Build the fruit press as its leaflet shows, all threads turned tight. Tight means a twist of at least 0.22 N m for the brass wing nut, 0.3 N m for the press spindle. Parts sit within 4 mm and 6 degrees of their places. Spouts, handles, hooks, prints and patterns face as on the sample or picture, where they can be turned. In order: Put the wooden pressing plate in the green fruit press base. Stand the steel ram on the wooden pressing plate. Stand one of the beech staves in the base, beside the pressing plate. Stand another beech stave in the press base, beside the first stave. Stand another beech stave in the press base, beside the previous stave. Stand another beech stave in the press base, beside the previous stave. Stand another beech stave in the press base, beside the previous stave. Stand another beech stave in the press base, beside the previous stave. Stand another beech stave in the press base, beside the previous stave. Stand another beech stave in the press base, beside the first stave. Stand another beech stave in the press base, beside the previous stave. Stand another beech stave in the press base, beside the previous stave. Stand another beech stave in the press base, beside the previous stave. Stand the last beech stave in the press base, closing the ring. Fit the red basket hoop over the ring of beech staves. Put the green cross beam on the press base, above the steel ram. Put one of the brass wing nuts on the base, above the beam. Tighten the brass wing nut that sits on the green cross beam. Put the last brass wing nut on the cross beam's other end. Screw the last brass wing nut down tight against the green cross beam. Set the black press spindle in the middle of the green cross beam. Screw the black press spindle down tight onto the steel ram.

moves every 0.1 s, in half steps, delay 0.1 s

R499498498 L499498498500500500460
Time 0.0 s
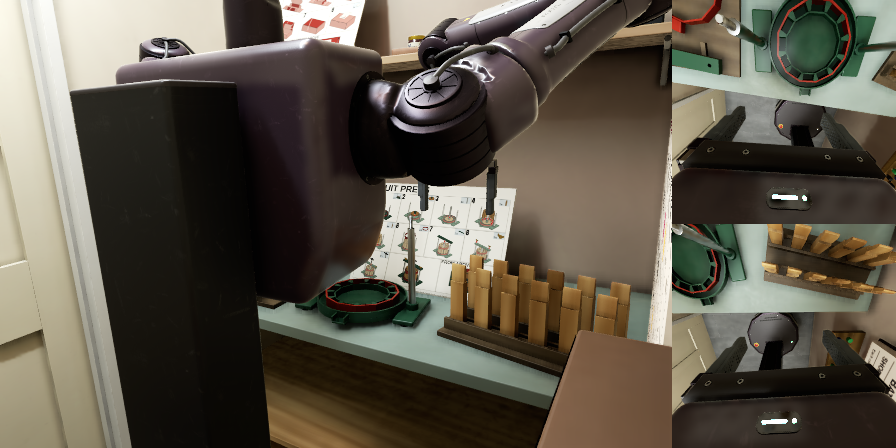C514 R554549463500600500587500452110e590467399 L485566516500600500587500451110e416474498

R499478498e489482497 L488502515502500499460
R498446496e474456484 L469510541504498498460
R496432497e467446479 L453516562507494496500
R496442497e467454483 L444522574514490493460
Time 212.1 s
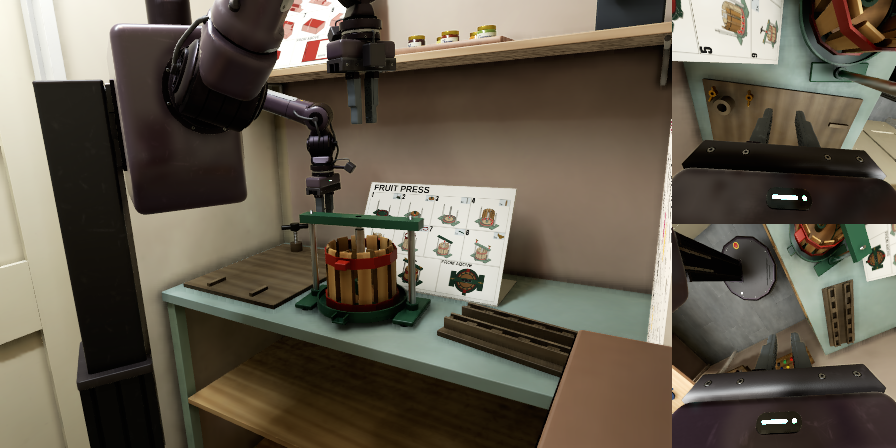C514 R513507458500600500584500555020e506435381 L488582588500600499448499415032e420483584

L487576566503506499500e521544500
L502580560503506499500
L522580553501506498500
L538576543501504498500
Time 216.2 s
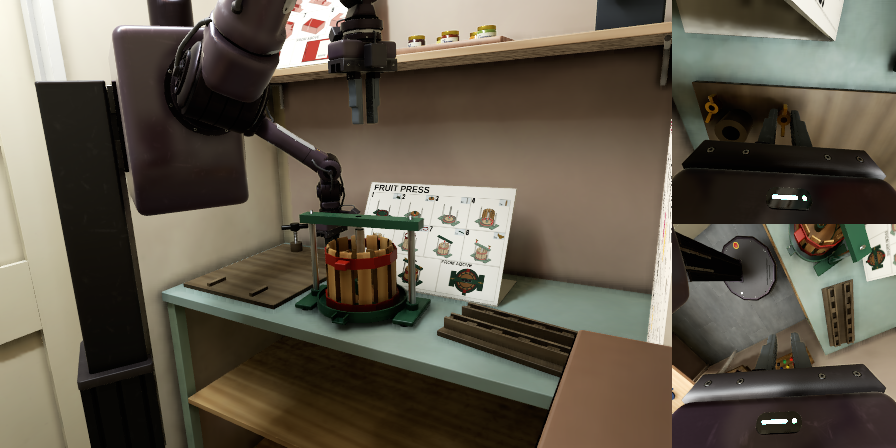C514 R514507458500600500584500555020e505435381 L491610606500600500442500419018e431495583

L473416431500502500500
L495418425499504502500
L517420423499504502500
L530424423
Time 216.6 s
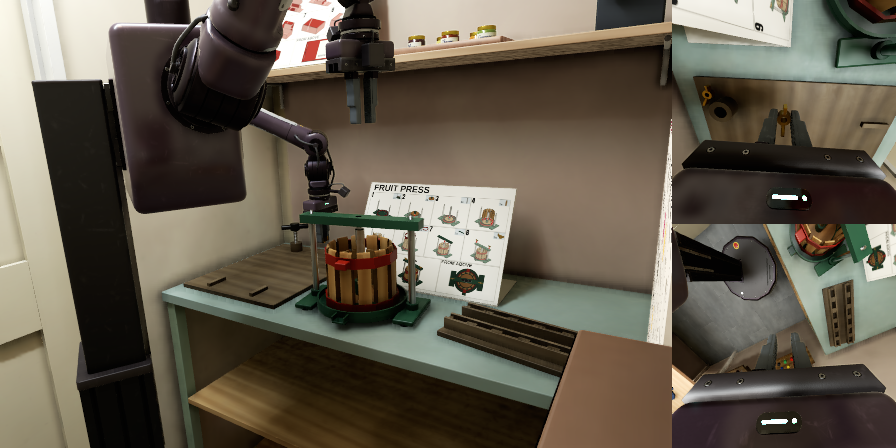C514 R513507457500600500583500555020e506435381 L487592592500600500440501420018e421488585

L540428422499504502500
L544430422e543470491
L547434421500504500500
L550436420e560464482
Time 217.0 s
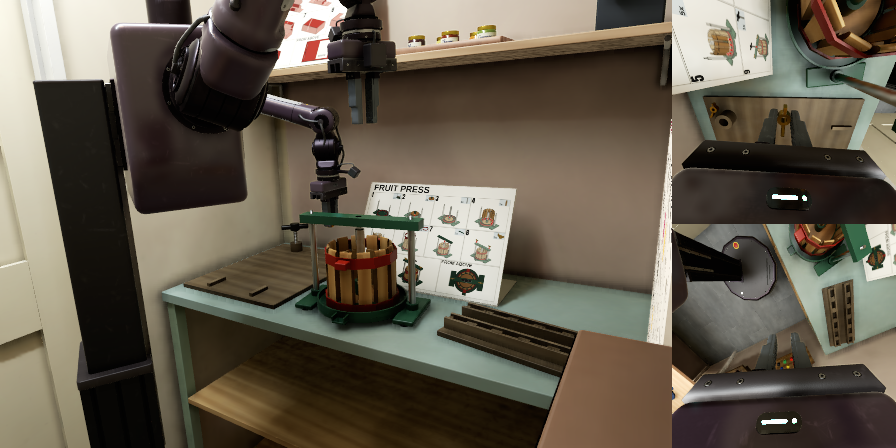C514 R514507457500600500584500555020e506435381 L496577575500600500438500421018e428482583

L554442420500502500500e568454475
L559446420500504500500e575446466
L562452420e575456461
L562456418498504499500e575460454
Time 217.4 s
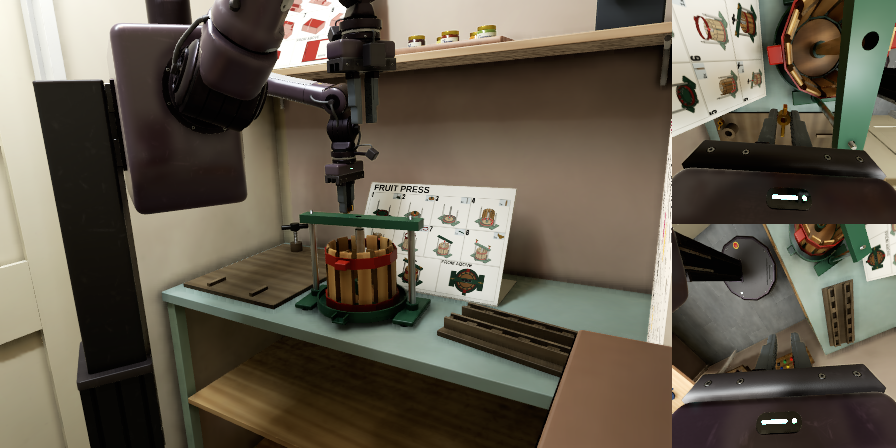C514 R514507457500600500584500555020e506435381 L508565558500600501436500423018e443472576

L563462416e577464446
L564468414500504500500e576476443
L564478414e575490441
L565488413500504500500e576500434
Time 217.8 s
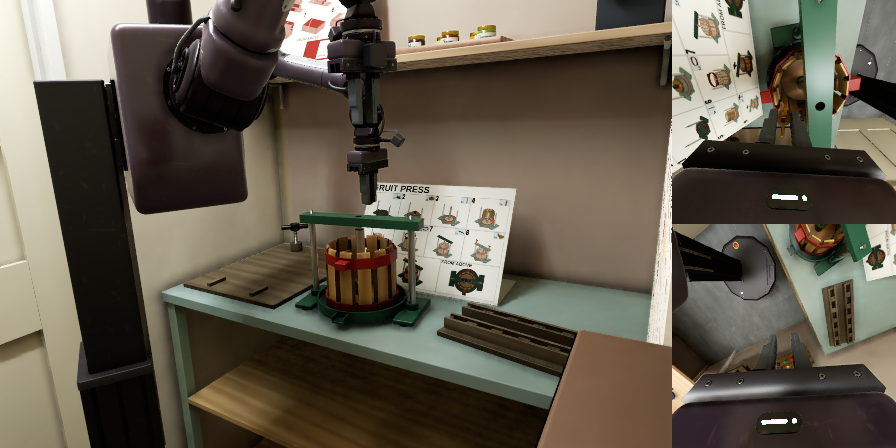C514 R514507457500600500584500555020e506435381 L523557539500600500434500425018e459466564

L567498413e575508429
L563506416e569514426
L550510432e552514437
L536512451
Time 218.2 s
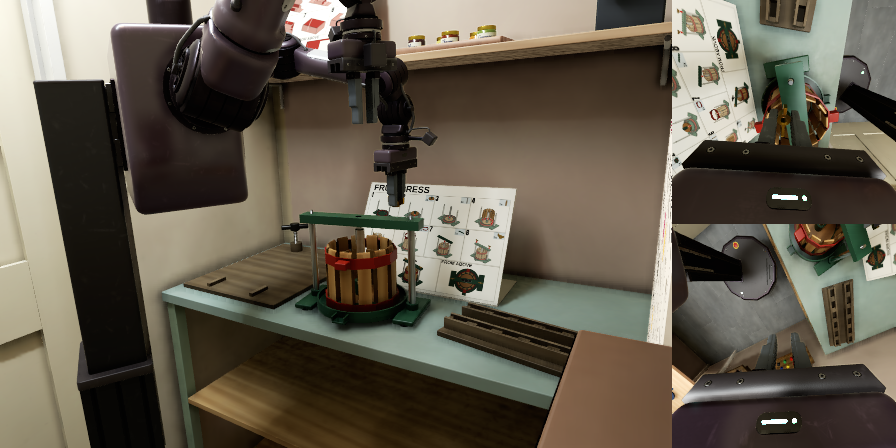C514 R514507457500600500584500555020e506435381 L538558521499600500433500426018e474468549

L515508476
hold
hold
hold
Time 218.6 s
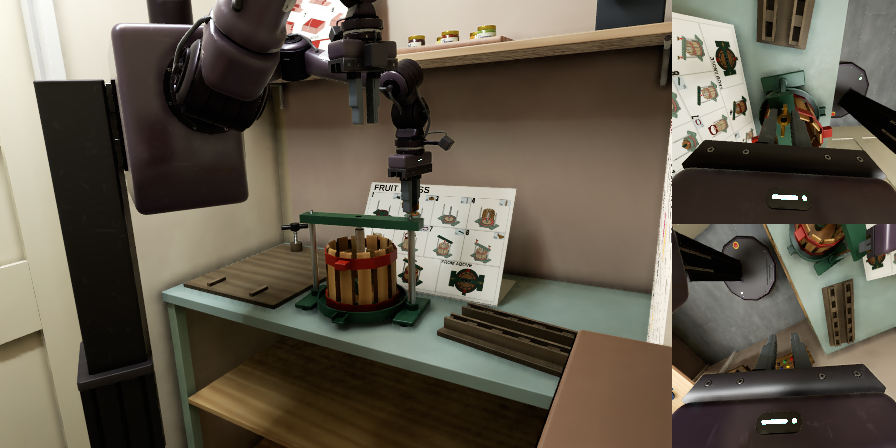C514 R514507457500600501584500555020e506435381 L541559516500600500433500425018e476469546

hold
hold
hold
hold
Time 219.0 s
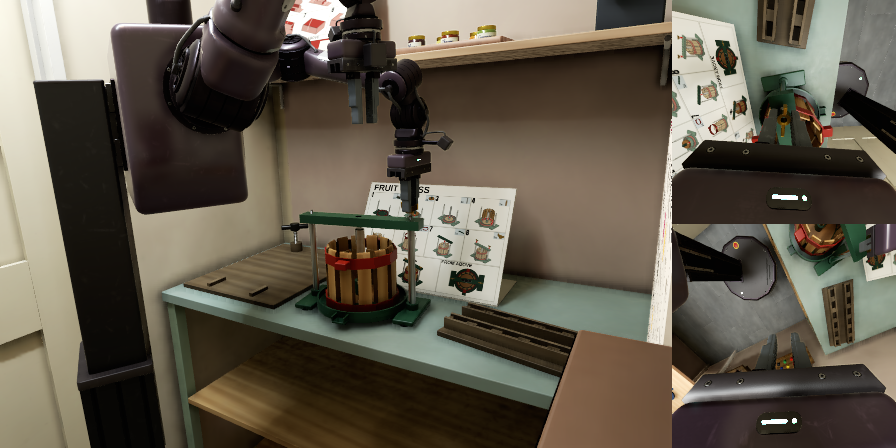C514 R514507457500600500584500555020e506435381 L541559516500600500433500425018e476469546

L496498503
hold
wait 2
L498498499
L500498500
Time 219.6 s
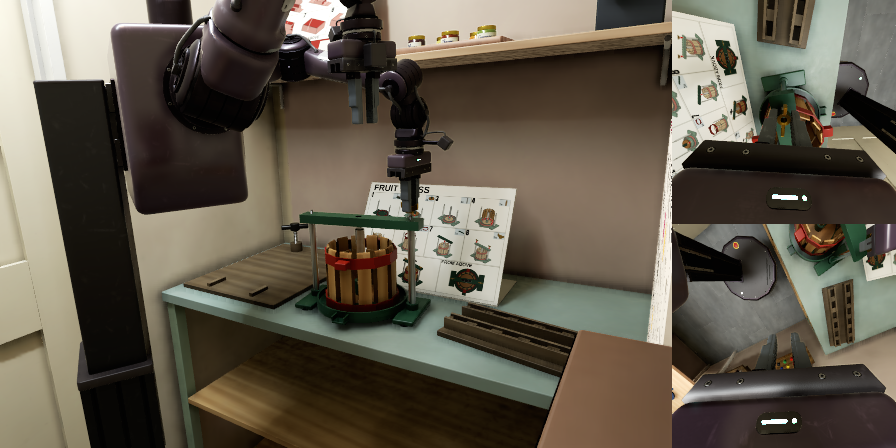C514 R514507457500600500584500555020e506435381 L541559517500600500433500425018e476469546

L500504500
L497510501
L497512501
L497510501
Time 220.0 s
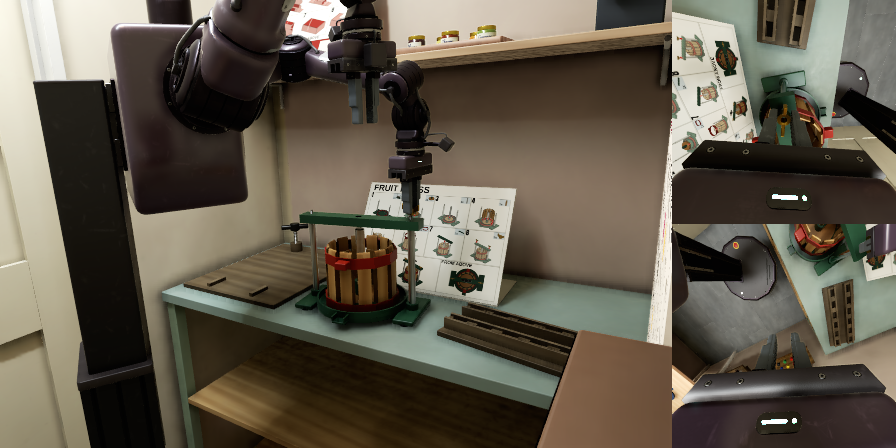C514 R514507457500600500584500555020e506435381 L542561516500600500433500426018e477470546

L496508500
L496508500499504497500
L496508500500516500500
L496508500500530500500
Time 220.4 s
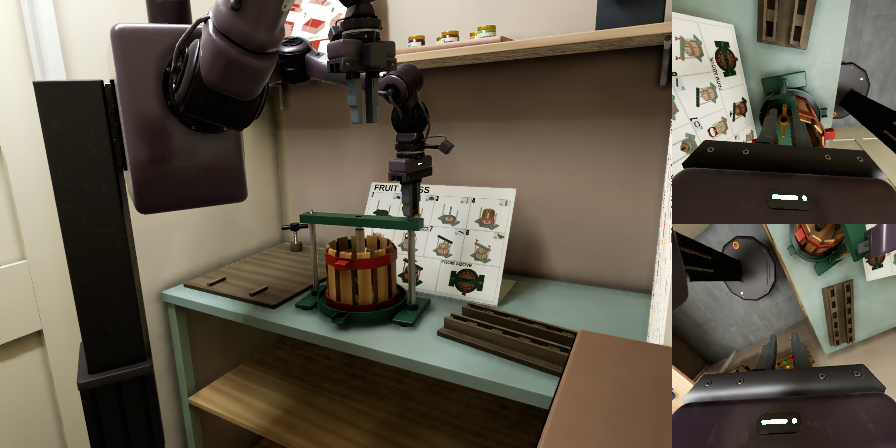C514 R514507457500600500584500555020e506435381 L542562517501600500432501427018e477470546

L496508500500536500500
L496508500500536500500
L496508500500538500500
L496508500500538500500
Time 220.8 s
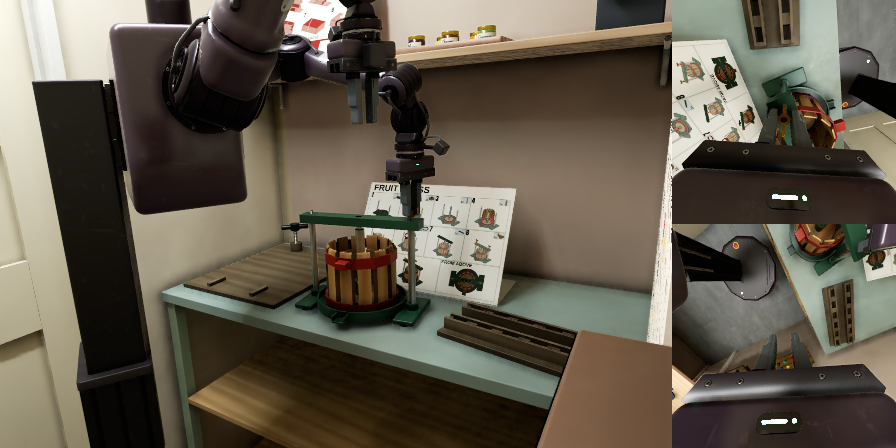C514 R514507457500600500584500555020e506435381 L542562516501600500415501447018e476469545

L496508500500538500500e503492490
L496508500500538500500
L496508500500538500500
L496508500500538500500
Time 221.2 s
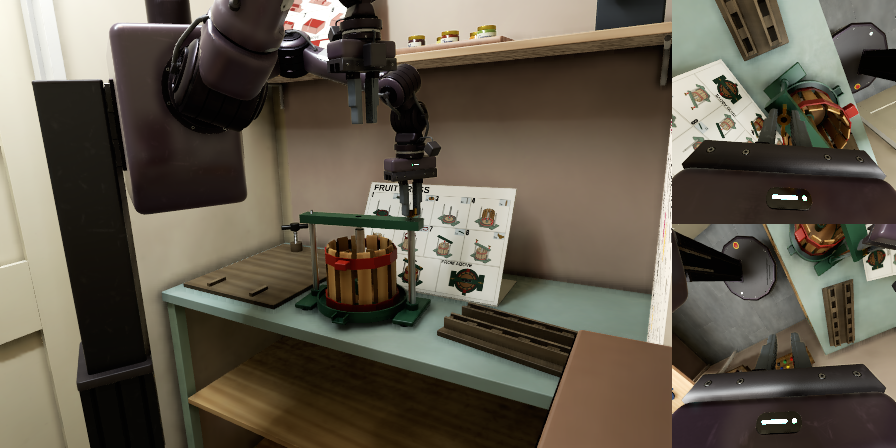C514 R514507457500600500584500555020e506435381 L542562516501600500404501473018e476466544

L496508500500538500500
L496508500500534500500
L496508500500522500500
hold
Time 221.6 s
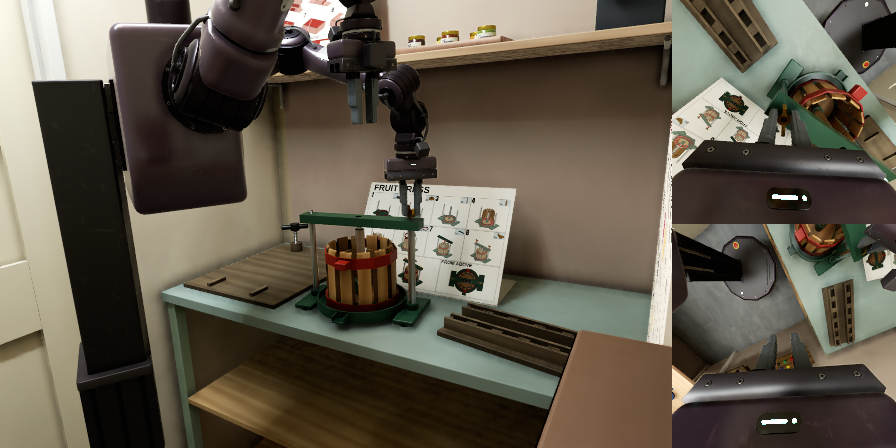C514 R514507457500600500584500555020e506435381 L542562516501600500400500497018e476465544

hold
L496500500
L496496500
L496494500
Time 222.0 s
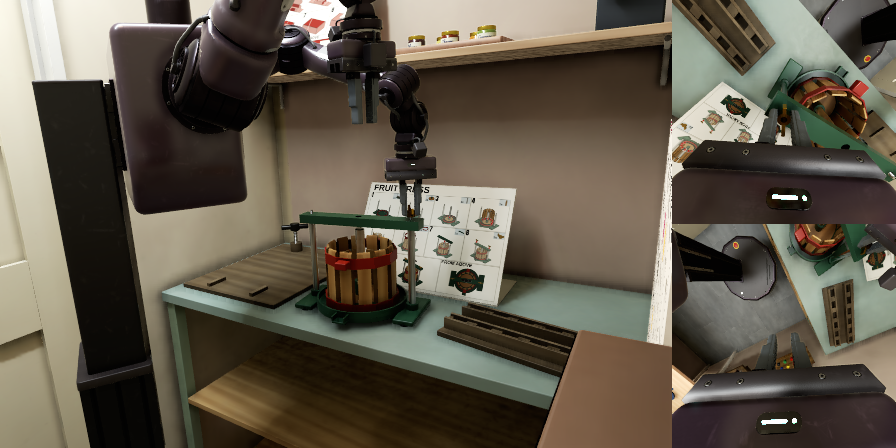C514 R514507457500600500584500555020e506435381 L542562516500600500400500499018e476465544

hold
hold
L496494500500500500536
hold
hold
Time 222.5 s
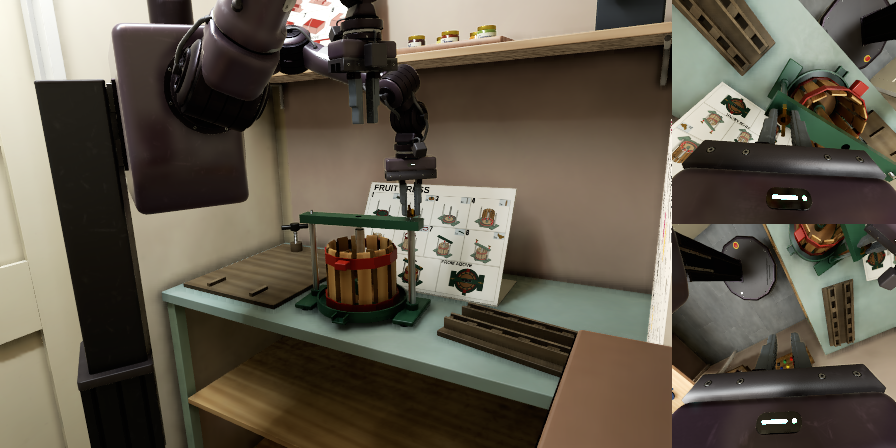C514 R514507457500600500584500555020e506435380 L542562516500600500400500499018e476464544

hold
hold
hold
hold
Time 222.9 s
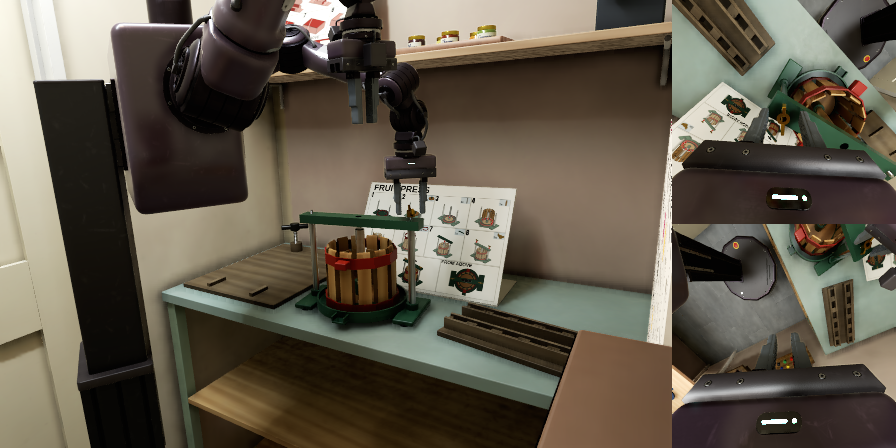C514 R514507457500600501584500555020e506435380 L541561516500600500400500499054e476464544

hold
hold
hold
hold
hold
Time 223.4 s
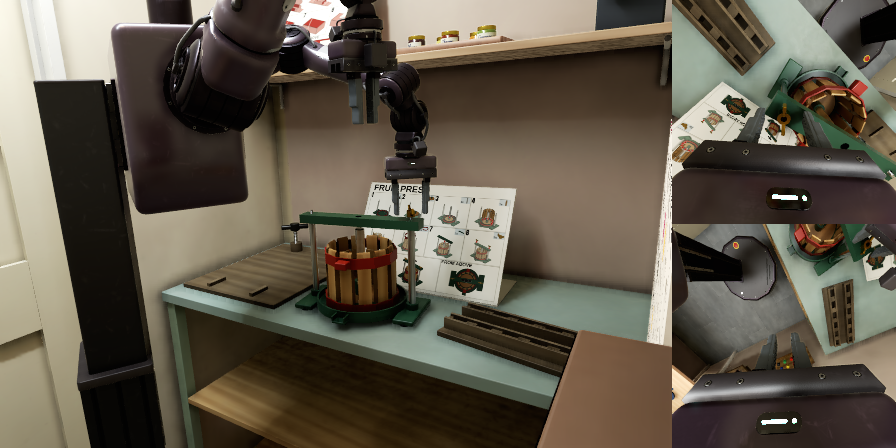C514 R514507457500600500584500555020e506435381 L542561516500600500400500499054e476464544

hold
L478490472500494500500
L460484449500488500500
L447488460500486500500e487488511
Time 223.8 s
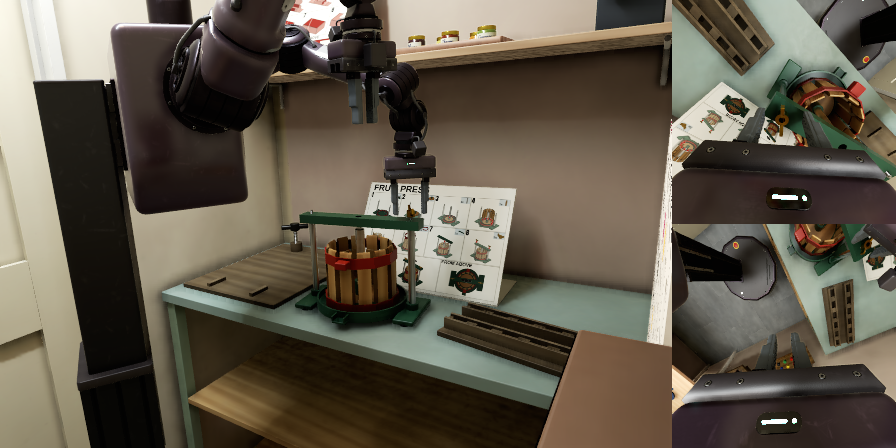C514 R514507457500600500584500555020e506435381 L539560512500600500400500496054e475463544

L442494489500484500500
L448498524500484500500
L464500551500486500500
L489500562499486502500
